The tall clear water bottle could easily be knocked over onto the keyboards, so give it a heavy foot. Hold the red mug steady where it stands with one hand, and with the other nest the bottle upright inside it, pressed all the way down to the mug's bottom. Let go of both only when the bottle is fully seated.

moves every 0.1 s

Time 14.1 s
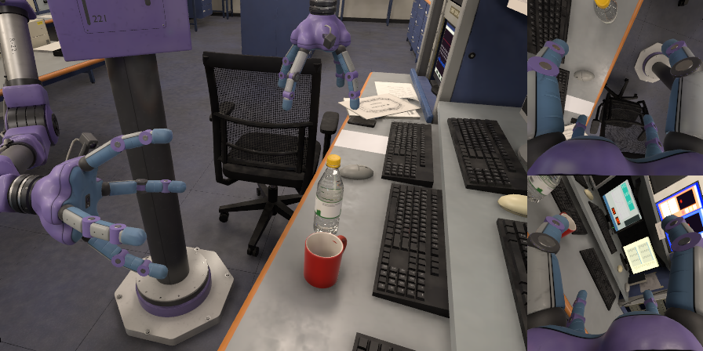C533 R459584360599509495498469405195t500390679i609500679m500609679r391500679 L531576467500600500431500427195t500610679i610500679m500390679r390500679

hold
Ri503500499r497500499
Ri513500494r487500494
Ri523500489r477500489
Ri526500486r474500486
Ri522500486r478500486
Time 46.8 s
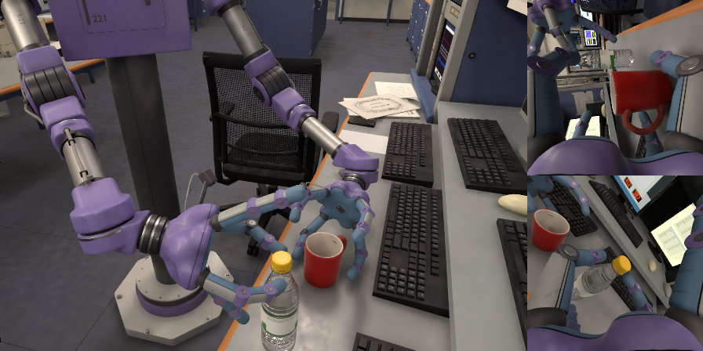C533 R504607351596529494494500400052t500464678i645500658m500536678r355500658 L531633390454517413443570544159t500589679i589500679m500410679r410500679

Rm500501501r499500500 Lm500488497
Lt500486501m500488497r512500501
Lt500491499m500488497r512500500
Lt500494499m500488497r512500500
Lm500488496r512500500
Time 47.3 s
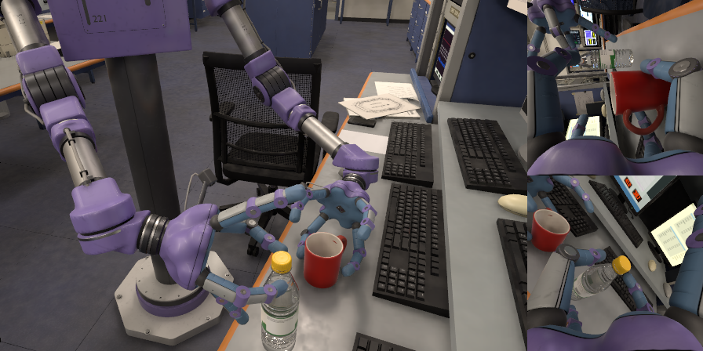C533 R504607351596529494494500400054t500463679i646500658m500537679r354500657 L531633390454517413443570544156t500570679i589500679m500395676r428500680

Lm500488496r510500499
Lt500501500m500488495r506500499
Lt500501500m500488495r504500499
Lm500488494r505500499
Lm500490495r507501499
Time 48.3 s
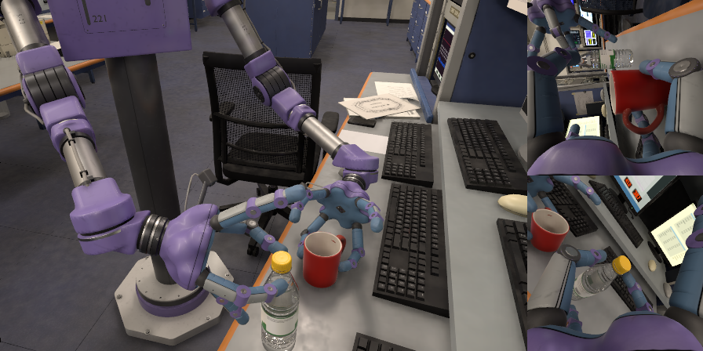C533 R504607351596529494494500400048t500466679i646500658m500534679r354500657 L531633390454517413443570544181t500568678i589500679m500367664r439499679

Rt500504500m500494500 L491502498m500495498r501503500
Rt500504500m500495500 L490501498m500495498r500505500
Rt500504500m500494500 L489500498m500496498r499507500
Rt500504500m500494499 L490500498
Rt500504500m500494499 L493501499
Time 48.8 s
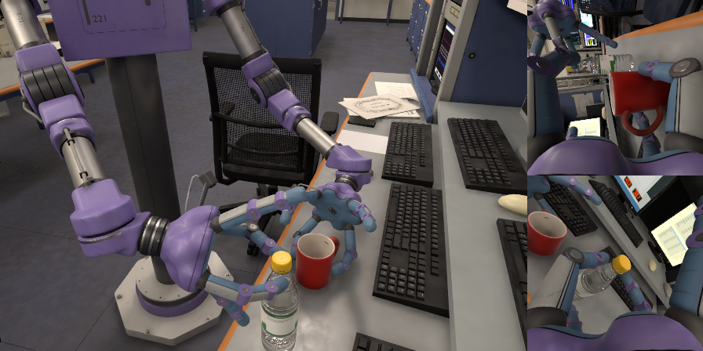C533 R504608350596529494494500400035t500472679i646500658m500526679r354500657 L526633389454517413443570544186t500566677i589500679m500360661r436500679

Rt500504500m500494500
Rt500505500 L500500500
Rt500505500m500501500
Rt500505500m500501499
Rt500500499m500497499
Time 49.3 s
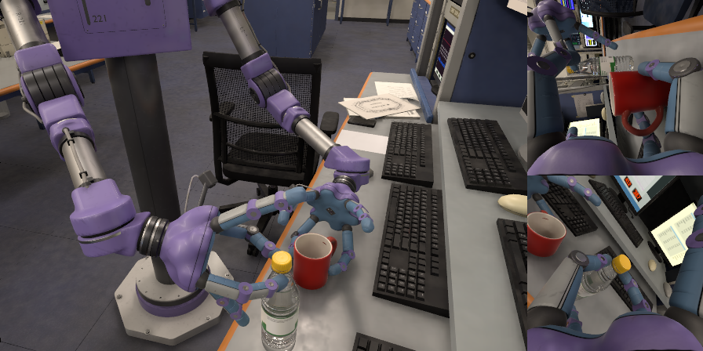C533 R504608350596529494494500400025t500478679i646500658m500523679r354500657 L525633389454517413443570544186t500566677i589500679m500360661r436500679

R500500500t500507495i497500503m500482492r502500502
Rt500516490i492500506m500470483r506500505
Rt500523486m500465476r510500508
Ri492500506m500467478
Rt500523486i492500506r508500506
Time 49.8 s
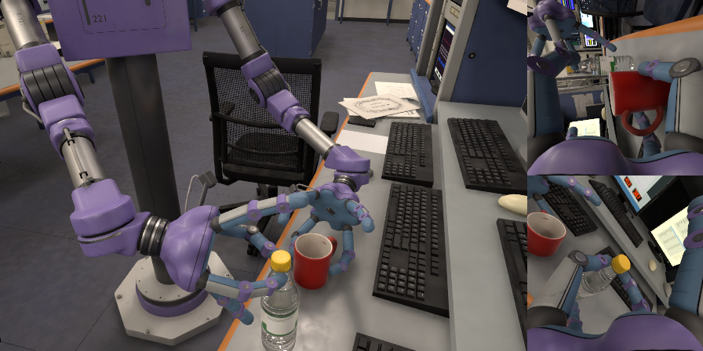C533 R504608350596529494494500400020t500479678i638500664m500519678r362500664 L525633389454517413443570544186t500566677i589500679m500360661r436500679

Ri492500505r508500506
Ri492500505r508500505
Ri492500505r508500505
Ri492500505m499467477r508500505
R500500500500500502500i492500505r508500505
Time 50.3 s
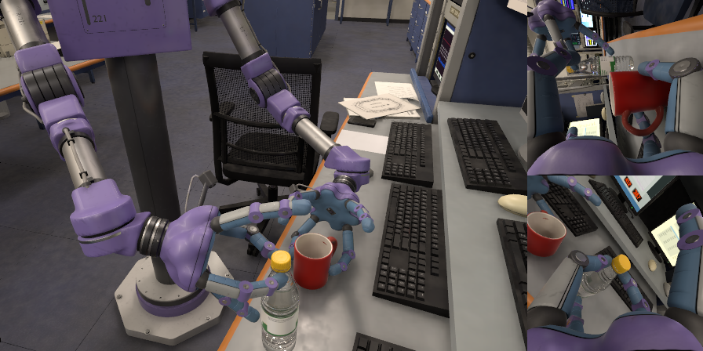C533 R504608350596529494494500400020t500480677i626500672m500519678r373500672 L525633389454517413443570544186t500566677i589500679m500360661r436500679

R500500500500500504500i491500504r507500504
R500497500500500505500i493500503r504500502
R500492500500500505500
R501484500500500504500
R501475500500500502500i498500501m501467477r502500500
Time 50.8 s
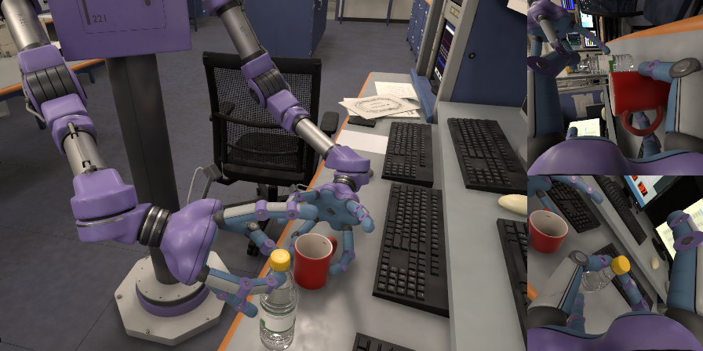C533 R504605351593536494494500400020t500480677i617500676m498519678r380500675 L525633389454517413443570544186t500566677i589500679m500360661r436500679

R500467500500499501500
R500462501500498501500m505467477r503500501
R503458504500495500500r503500501
R507458511500492500500
R511464519501489500500
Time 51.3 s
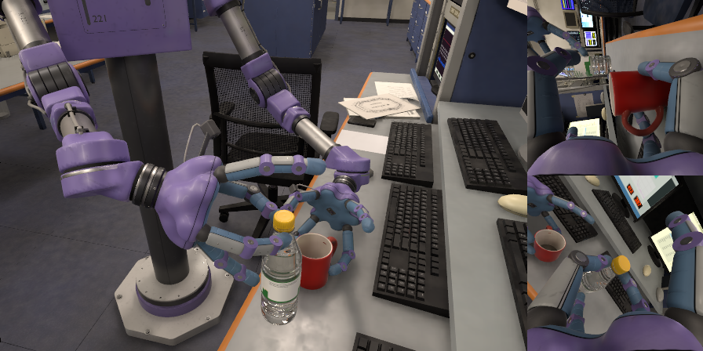C533 R505586353593538500500500400020t500480677i615500677m500519678r384500677 L525633389454517413443570544186t500566677i589500679m500360661r436501679

R516473529501486499500
R519485535500485499500
R520494538500485500500
R520498538500485500500
R520500538500485500500
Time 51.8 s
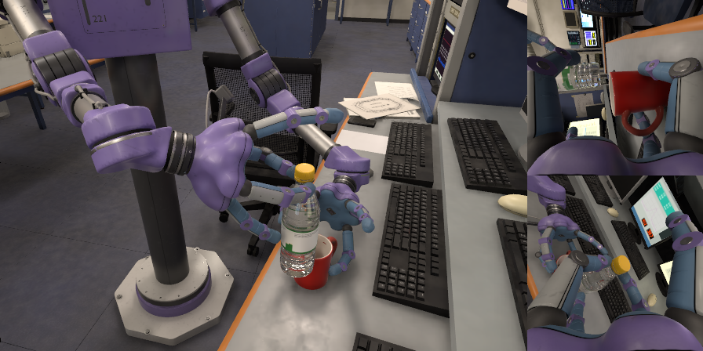C533 R515579372590538524526500403020t500480677i615500677m500519678r384500677 L525633389454517413443570544186t500566677i589500679m500360661r436501679

R519500535500486500500
R516500530501488500500
R513500523501491500500
R509500517500493500500
R506499511500495500500
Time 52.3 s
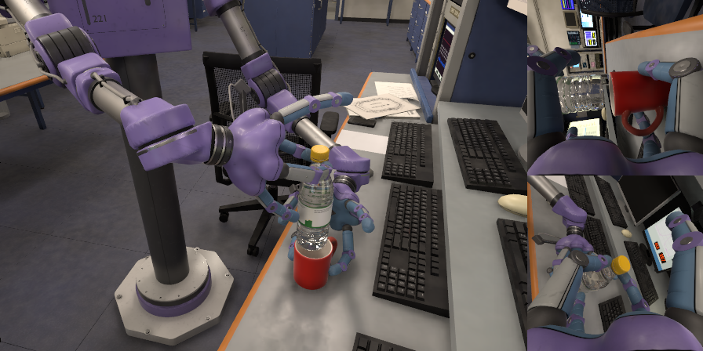C533 R522580387583537541544500410020t500480677i615500677m500519678r384500677 L525633389454517413443570544186t500566677i589500679m500360661r436501679

hold
hold
hold
hold
R502501500
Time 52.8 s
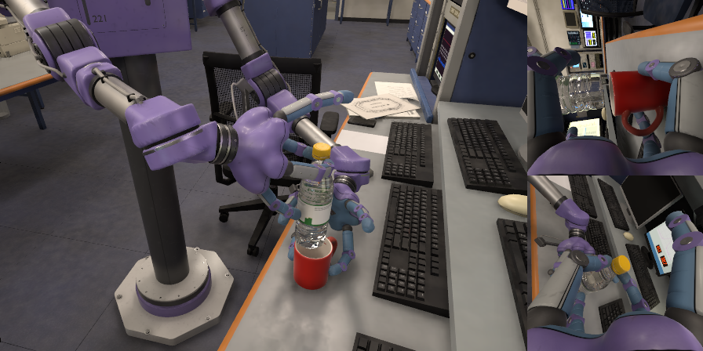C533 R523579388582538543546500411020t500480677i615500677m500519678r384500677 L525633389454517413443570544186t500566677i589500679m500360661r436501679

R504502500500501500500
R504504501
R504505500500502500500
hold
R501501500
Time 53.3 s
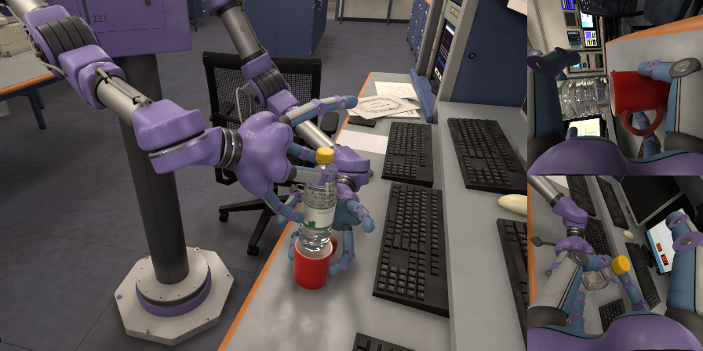C533 R525582388583538541544500410020t500480677i615500677m500519678r384500677 L525633389454517413443570544186t500566677i589500679m500360661r436501679

hold
hold
hold
R499502499
R498505498
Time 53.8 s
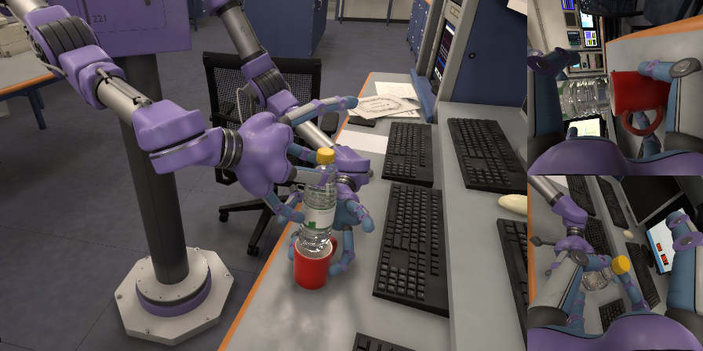C533 R525582388583538541544500410020t500480677i615500677m500519678r384500677 L525633389454517413443570544186t500566677i589500679m500360661r436501679

R498509499500501500500
R499511499500502500500
R499517501500502500500
R499519500499502501500
R499522500499503502500
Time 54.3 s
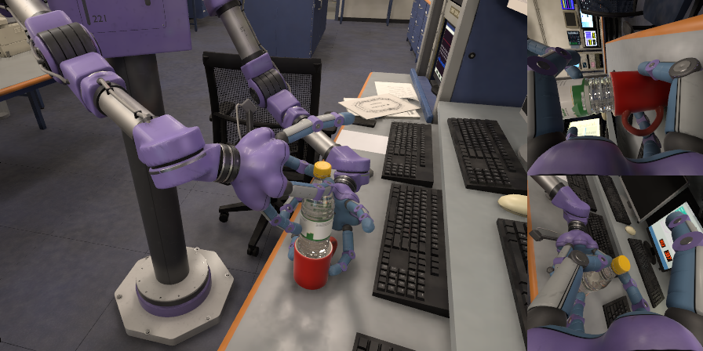C533 R524590388584538538541500409020t500480677i615500677m500519678r384500677 L525633389454517413443570544186t500566677i589500679m500360661r436501679

R499522499499503503500
R498522499499503503500
R498520499499502502500
R498518500499502502500
R499513499499502501500
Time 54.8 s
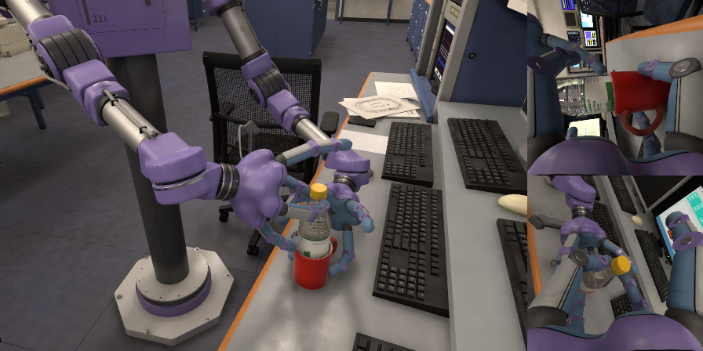C533 R523602388584543534537500407020t500480677i615500677m500519678r384500677 L525633389454517413443570544186t500566677i589500679m500360661r436501679

R499511500500502501500
R499509500500502500500
R500506500
R500503500
hold
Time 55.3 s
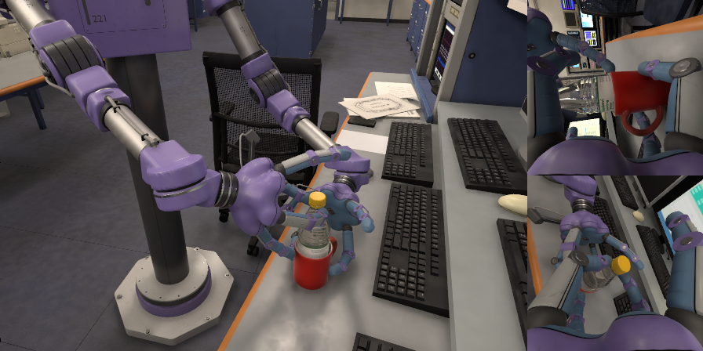C533 R523606388585543532535500406020t500480677i615500677m501519678r384500677 L525633389454517413443570544186t500566677i589500679m500360661r435501679

hold
R500501500
hold
hold
hold
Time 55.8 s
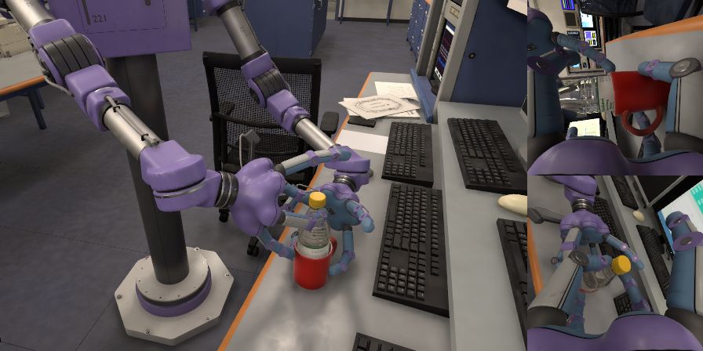C533 R523606388585543532535500406020t500480677i615500677m501519678r384500677 L525633389454517413443570544186t500566677i589500679m500360661r435501679

R499501500
hold
R499501500
hold
Rt500521487m499466477
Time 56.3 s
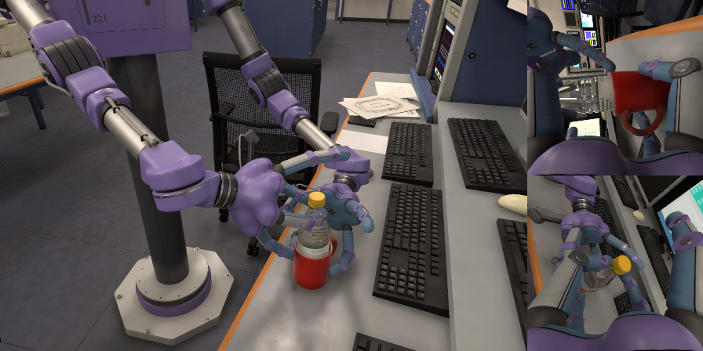C533 R523606388585543532535500406020t500480677i615500677m502519678r384500677 L525633389454517413443570544186t500566677i589500679m500360661r435501679

hold
hold
Lr510499500
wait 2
Lr508501500
Lr506503500
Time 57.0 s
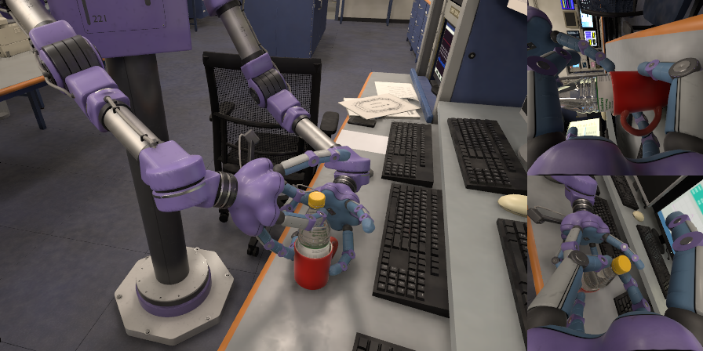C533 R523606388585543532535500406020t500480677i615500677m502520678r384500677 L525633389454517413443570544185t500565677i589500679m500360661r438498680

hold
Rm498466476
hold
hold
R500500500500499500500t500511494m499481489
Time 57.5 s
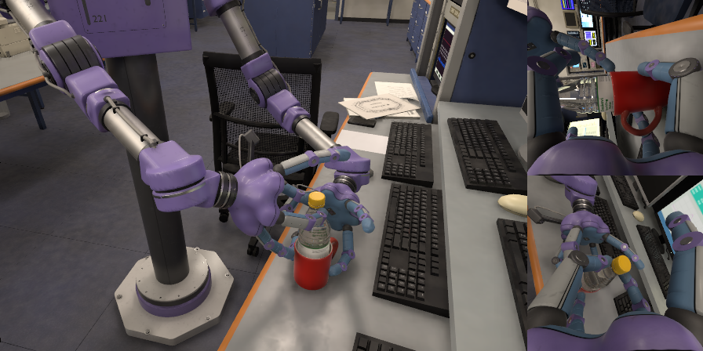C533 R523606388585543532535500406020t500480677i615500677m502520678r384500677 L525633389454517413443570544185t500565677i589500679m500360661r437499681

R500498500t500501500m500499500
Rt500498500m500502500
Rt500496500m500504500
Rt500489500i509500496m500511499r491500496
R500499500t500477501i519500490m499525499r481500490
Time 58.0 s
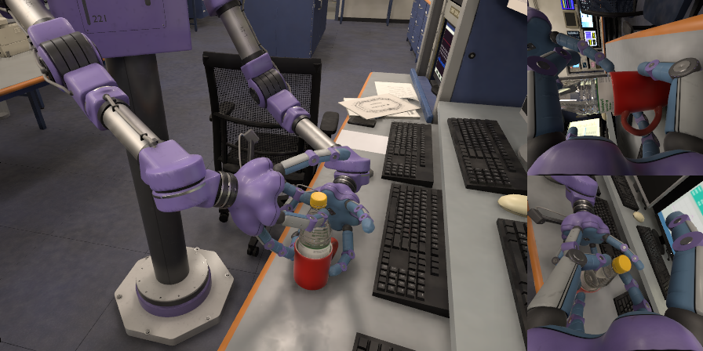C533 R523605388584543532536500407030t500475678i617500676m501525679r383500676 L525633389454517413443570544185t500565677i589500679m500360661r437499681

Rt500481501i520500489m499524499r480500489
Ri518500488m499514500r482500488
Ri513500490m499503500r487500490
Ri510500492m500498501r491500492
R496499499r494500495
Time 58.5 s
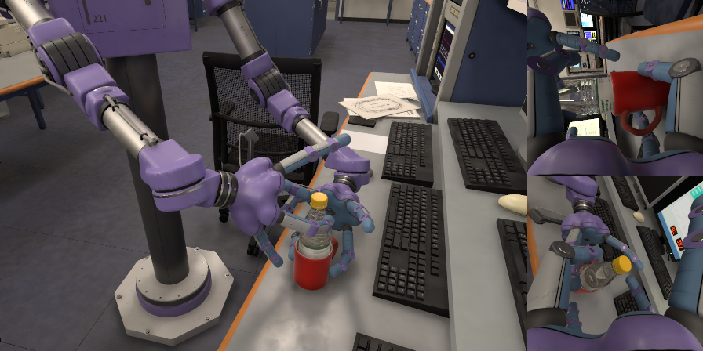C533 R523605388584543532536500407069t500456679i643500661m500545678r358500661 L525633389454517413443570544185t500565677i589500679m500360661r437499681

R491499497500498500500i503500497
R483499493500497500500 L503500501
R477495490500496500500i501500499 L506500501
R470492489500496500500i503500497 L510499502
R466486487500497500500i503500497 L512499503
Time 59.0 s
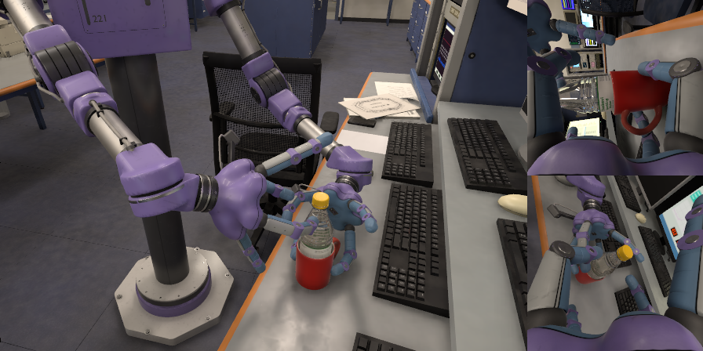C533 R513603384583543536540500408068t500456679i643500660m500544679r354500658 L527633389454517413443569544186t500566677i589500679m500360661r437499681

R463484487500497500500i504500496 L511499503
R465482488500497500500 L509499502
R472484490i503500497
R480487493501498500500i503500497 Lt500496499r505502499
R489492496
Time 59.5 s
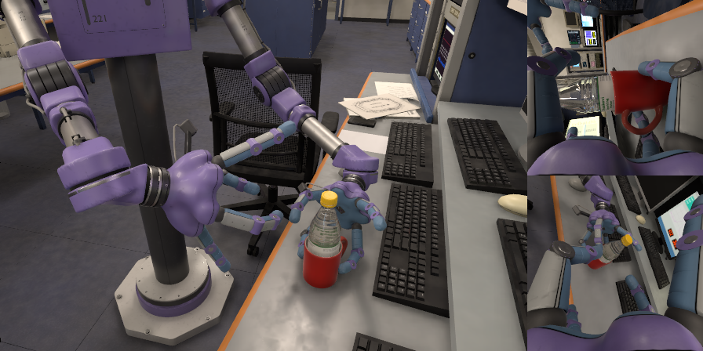C533 R497595378581543539543500410068t500456679i641500662m500544679r354500658 L531633390454517413443570544187t500567677i589500679m500360661r437500681

Ri503500497
L501500500
Ri503500497
Ri503500497
Ri506500494 Lt500498500r502501500
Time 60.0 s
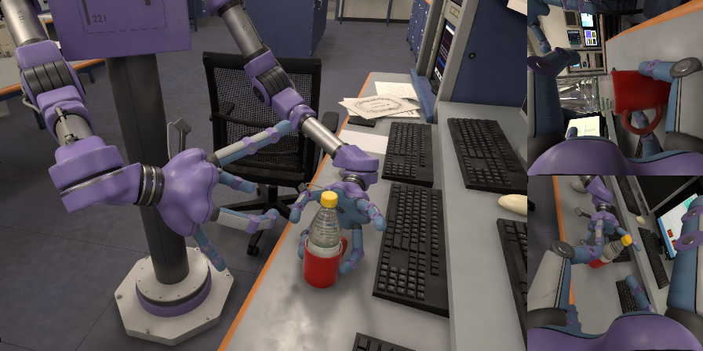C533 R496594377581543540544500410068t500456679i639500664m500544679r354500658 L531633390454517413443570544187t500567677i589500679m500360661r438500681

L500499500t500499500r499500500
L500498500t500502500i502500500r498500500
Lt500504501i505500500r496500500
Lt500513502i509500500m500507506r486500499
Lt500522502i504500500m500518512r476500499
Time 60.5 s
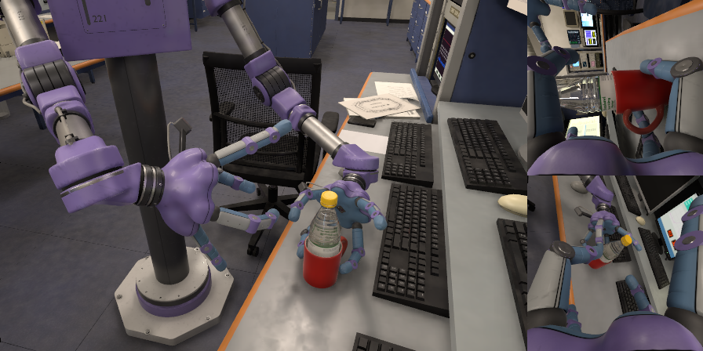C533 R496594377581543540544500410068t500456679i640500663m500544679r354500658 L531632390454517413443570544192t500572678i594500679m500361662r433500681

L502500503t500520501m500523514r472500498
L504498508t500513500m500521512
L508493515m500517507
L512488521t500503500m500514504
L516481525m500513502r499500500
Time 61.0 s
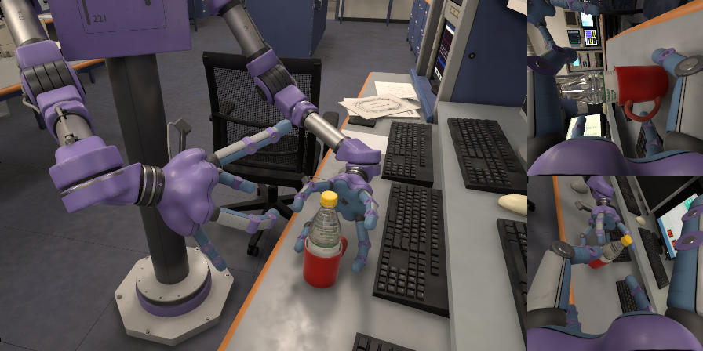C533 R496594377581543540544500410068t500456679i640500663m500544679r354500658 L534630396454518413443570544183t500593679i595500679m500390678r405500679

L519474526m500512501
L520467523m500511500
L520462517t500500499m500507500
L520462512
L518464508
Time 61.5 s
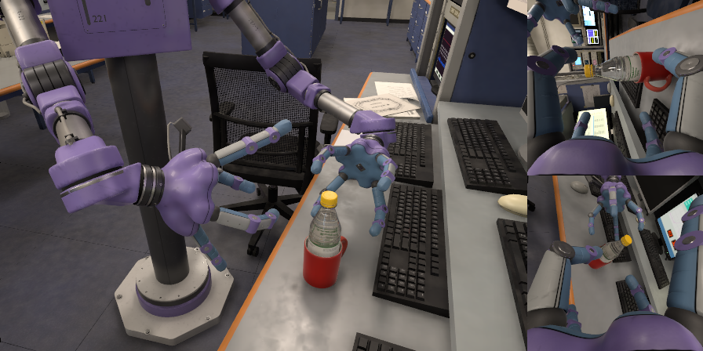C533 R496594377581543540544500410068t500456679i640500663m500544679r354500658 L544612407454518413443570544170t500594679i595500679m500405679r405500679

L514471506
L510479504
L507488503
hold
hold
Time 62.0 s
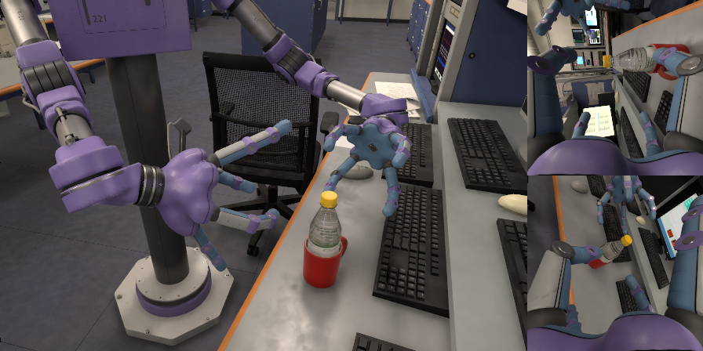C533 R496594378581543540544500410068t500456679i640500663m500544679r354500658 L549603409454517413443570544170t500594678i595500679m500405679r405500679

hold
L500500500
hold
hold
hold
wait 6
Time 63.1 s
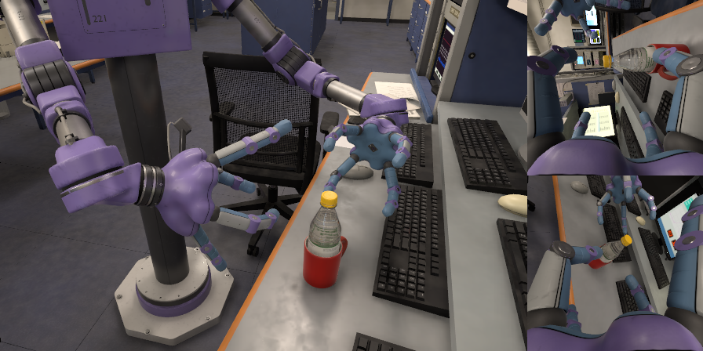C533 R496594378581543540544500410068t500456679i640500663m500544679r354500658 L549603409454517413443570544170t500594678i595500679m500405679r405500679

hold
hold
hold
hold
hold
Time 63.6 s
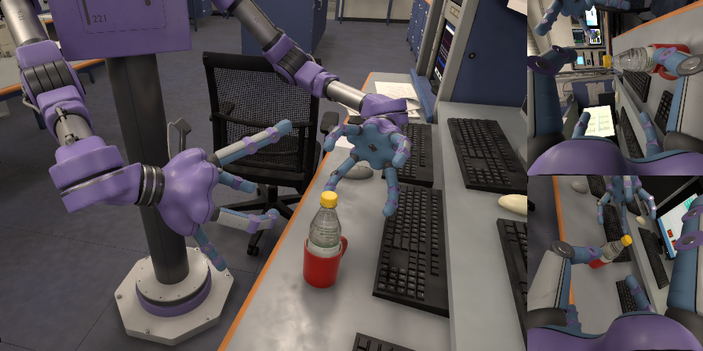C533 R496594378581543540544500410068t500456679i640500663m500544679r354500658 L549603409454517413443570544170t500594678i595500679m500405679r405500679

done
